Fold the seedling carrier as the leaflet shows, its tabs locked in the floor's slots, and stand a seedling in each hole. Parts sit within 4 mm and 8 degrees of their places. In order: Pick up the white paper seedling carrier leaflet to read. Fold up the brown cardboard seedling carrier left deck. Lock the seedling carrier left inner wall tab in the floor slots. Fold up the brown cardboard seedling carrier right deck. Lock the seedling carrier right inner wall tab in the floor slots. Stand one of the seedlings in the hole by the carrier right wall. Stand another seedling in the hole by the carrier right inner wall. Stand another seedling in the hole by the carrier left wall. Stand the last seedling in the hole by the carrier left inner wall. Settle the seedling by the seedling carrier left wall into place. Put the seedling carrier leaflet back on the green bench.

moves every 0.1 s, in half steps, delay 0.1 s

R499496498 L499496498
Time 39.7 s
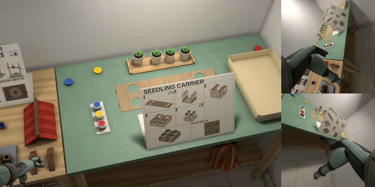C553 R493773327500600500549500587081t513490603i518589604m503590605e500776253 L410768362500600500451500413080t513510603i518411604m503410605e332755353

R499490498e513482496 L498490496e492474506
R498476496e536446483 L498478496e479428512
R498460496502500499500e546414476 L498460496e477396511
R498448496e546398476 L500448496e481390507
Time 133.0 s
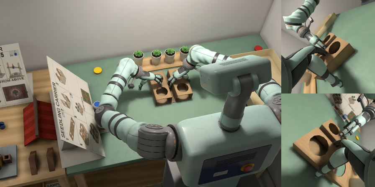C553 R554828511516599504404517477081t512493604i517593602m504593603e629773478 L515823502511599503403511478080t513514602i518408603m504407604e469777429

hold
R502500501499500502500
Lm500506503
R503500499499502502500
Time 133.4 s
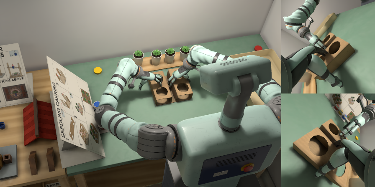C553 R554828511515599504404516477081t512493604i517593602m504593603e629773477 L515823502511599503403511478080t513514602i518408603m503408604e469777429

hold
R502502501499500502500
Lm500506502
hold
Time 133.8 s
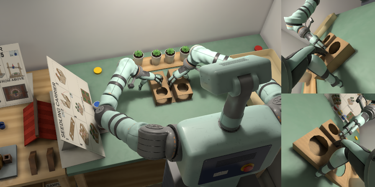C553 R554828511515599504404515478081t512493604i517593602m504593603e629774477 L515823502511599503403512478080t513514602i518408603m503408605e469777429

Lm500506501
hold
R500502500501500498500
R498502499501500496500
R499504497501500496500
R501506498
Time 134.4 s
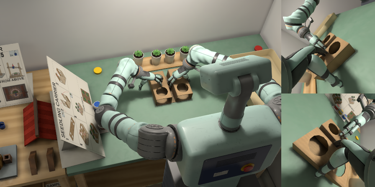C553 R554828511517599504404517477081t512493604i517592602m504593603e628773478 L516823502511599503403511478080t513514602i518408603m503408604e469777429

R500504500501500498500
R502504501
hold
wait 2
R504504499
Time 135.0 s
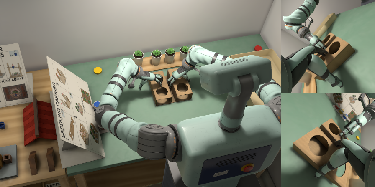C553 R554828511518598505404518477081t512492604i517592602m504593603e628773478 L516823502511599503403511478080t513514602i518408603m503408604e469777429

hold
hold
R504504501 Lm501506502
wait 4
R503502499499502504500
R502502501497502510500i501497502
R500500500497500510500
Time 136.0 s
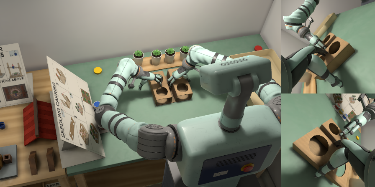C553 R554828511517599504404517478081t512492604i517592602m504593603e628773478 L515823502511599503403511478080t513514602i518408603m504407604e469777429

R501500498498500508500m499499500
R503502499i500496501
Lm500506502
Ri500497501
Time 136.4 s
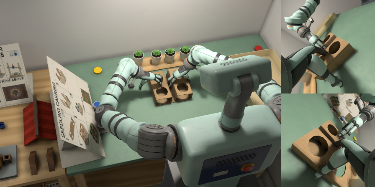C553 R553828511512599503403512478081t512491604i518593602m503593603e629774477 L516823502511599503403511478080t513514602i518408603m504408604e469777429

hold
Rm500499501
R500504500500500500500t501509502
R500504500501500496500
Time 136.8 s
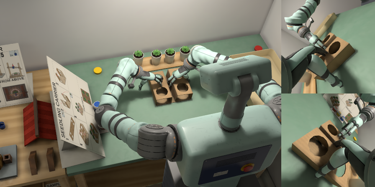C553 R553828511512599503403512478081t512491604i518593602m503593603e629774477 L516823502511599503403511478080t513514602i518408603m503408604e469777429

R500504500502500494500
R501506498502500494500t500507502
R503506499502500494500
R503506499501500496500
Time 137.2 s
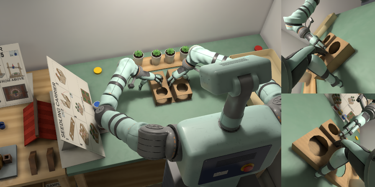C553 R553828511516599504404517478081t512491604i518593602m503593603e628773477 L515823502511599503403511478080t513514602i518408603m503408604e469777429

hold
R502506501501500498500
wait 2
R504506499t501509502i499497501
R506508500m501499500
hold
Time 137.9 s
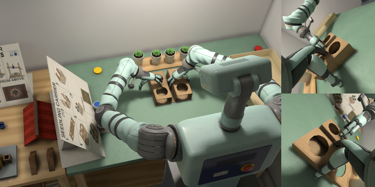C553 R553828511517598504404518478081t512493604i517593602m503594603e628773478 L515823502511599503403511478080t513514602i518408603m503407604e469777429

Rm501498500
Rt500506502
Ri500496502
hold
hold
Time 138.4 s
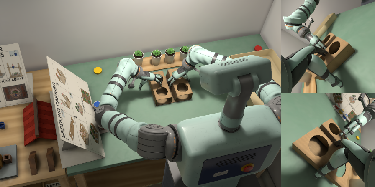C553 R553829511517598505404518478081t512491604i517594602m504594603e628773478 L515823502511599503403511478080t513514602i518408603m503407604e469777429

hold
Rt501510503i500496501
R504504501499500502500
R504502501498500508500i500497501m500498501
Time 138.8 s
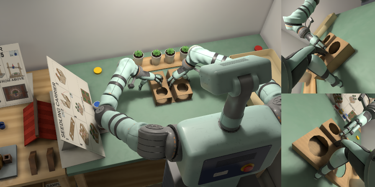C553 R553829511517598505404518477081t512490603i517593602m504594603e628773478 L515823502511599503403511478080t513514602i518408603m503407604e469777429

R503502499496500511500
R503502499496500511500
R503502499498500508500i500497501
Rm500499500
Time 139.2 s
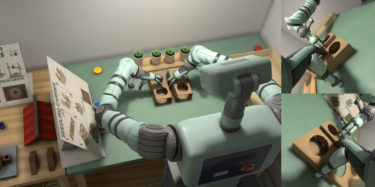C553 R553828511510599503403511477081t513491604i517593602m504593603e630775477 L516823502511599503403511478080t513514602i518408603m503408604e469777429

hold
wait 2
R500506500500502500500
R500506500501502496500
R501508498502500492500
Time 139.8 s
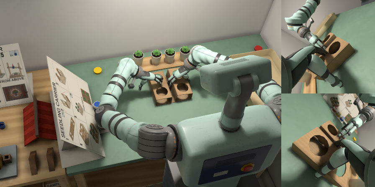C553 R553828511511599503403511478081t513491604i517593602m504593603e629775477 L516823502511599503403511478080t513514602i518408603m503408604e469777429

R503508499503500490500
R503508499
R502508501499500496500
Lm501506503
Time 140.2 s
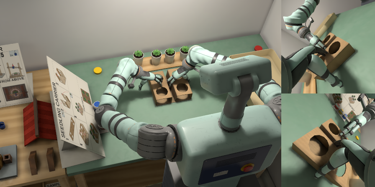C553 R553829511517598504404517478081t512491604i517593602m504593603e628773477 L515823502511599503403511478080t513514602i518408603m503407604e469777429

R503508499500500500500
hold
Lm501506502
Rt501506502i500498501
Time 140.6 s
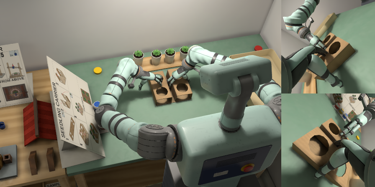C553 R553829511518598504404518478081t513491604i517593602m504593603e627773478 L515823502511599503403512478080t513514602i518408603m504408605e469777429

R503506499t500502500i500499500m500499500
Rt500500499i500501500m500501500 Lm501506501
R502502501t500501500i500501499m500502499
R504490501t500502501i500501499
R506454500
R506422500t500502501 Lm500505502
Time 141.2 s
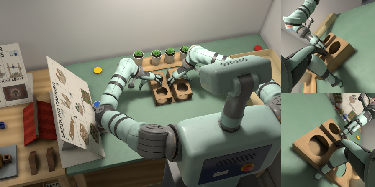C553 R554828511518598504404518478081t512487602i517595601m504595602e628773478 L516823502511599503403512478080t513514602i518408603m504408604e469777429

R506440500
Ri500499501
Ri500498501
Ri500498501 Lm500506502
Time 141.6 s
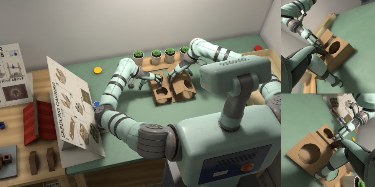C553 R554817511518598504404518478081t512489603i517595601m503595602e631768480 L515823502511599503403511478080t513514602i518408603m504407604e469777428

Rm500499500
Ri500499501
R504500499
R506500502
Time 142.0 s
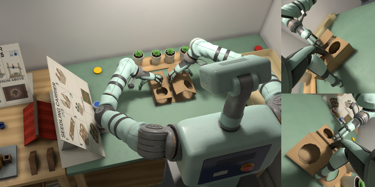C553 R554817511518598504404518478081t512489603i517594602m503595602e631768480 L515823502511599503403511478080t513514602i518408603m504407604e469777429

Ri500498501
hold
hold
R515494500494500525500i500499500m500501500
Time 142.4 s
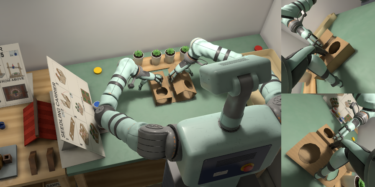C553 R555817512518598504404518478081t512489603i517593602m503595602e631768480 L515823502511599503403511478080t513514602i518408603m504407604e469777429

R527490502488500551500m500499501
R534488507485500558500
R535490507485500560500
R532492506485500560500i500501499
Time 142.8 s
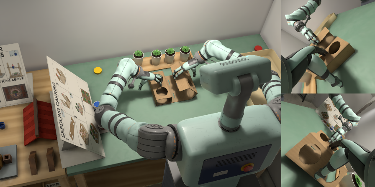C553 R559815512483598496404482477081t512489603i517592602m503594603e641776475 L516823502511599503403511478080t513514602i518408603m504408604e469777428

R525498506487500555500
R503522499493502535500
R481544494497502516500
R479538493498500506500
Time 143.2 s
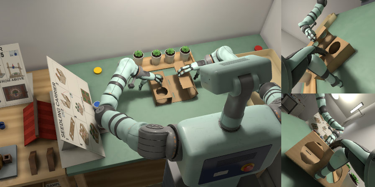C553 R560819512451586489416450481081t512487602i517593601m503594603e642788466 L516823502511599503403511478080t513514602i518408603m503408604e469777429

R487524496i500500501
R487518496t501508503 Lm500505502
Rt501512504
Rt501516506i500499500
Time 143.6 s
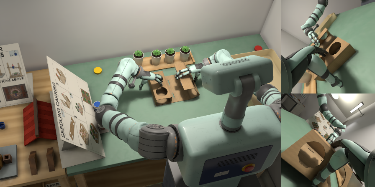C553 R560822512452587489415451480081t512478598i517594602m503594603e641788466 L516823502511599503403511478080t513514602i518408603m503410604e469777429

Rt501519507 Lm500503501
Rt501521507 Lm500502501
Rt501519506
Rt500513505m500495502 Lm500500501
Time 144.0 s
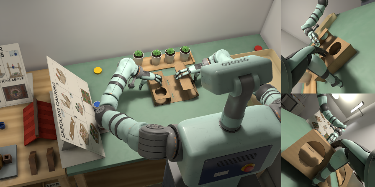C553 R559822512452587489415451480081t513480599i517594601m503594603e641788466 L516823502511599503403511478080t513514602i518408603m503410604e469777429

Rt500510504
Rt500503501i501500500 Lm500499501
Rt500505502m500501500
Rt500513505i500496502m500499500 Lm500499502
